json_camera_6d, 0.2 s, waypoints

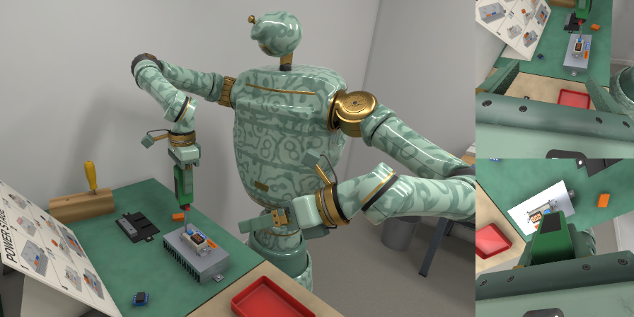R -146 72 749, -3 92 38, -50 -35 79, 42. L 50 121 522, -77 33 55, 59 5 80, 110. Base. Camera 572, 4 -93 -38
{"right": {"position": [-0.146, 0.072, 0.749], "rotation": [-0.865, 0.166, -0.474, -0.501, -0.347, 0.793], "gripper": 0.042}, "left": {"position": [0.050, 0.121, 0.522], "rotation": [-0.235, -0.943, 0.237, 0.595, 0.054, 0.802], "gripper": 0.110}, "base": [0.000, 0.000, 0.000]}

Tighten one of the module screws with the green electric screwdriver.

{"right": {"position": [-0.146, 0.078, 0.752], "rotation": [-0.867, 0.166, -0.470, -0.498, -0.349, 0.794], "gripper": 0.032}, "left": {"position": [0.049, 0.121, 0.521], "rotation": [-0.234, -0.943, 0.236, 0.594, 0.053, 0.803], "gripper": 0.110}, "base": [0.000, -0.001, 0.001]}
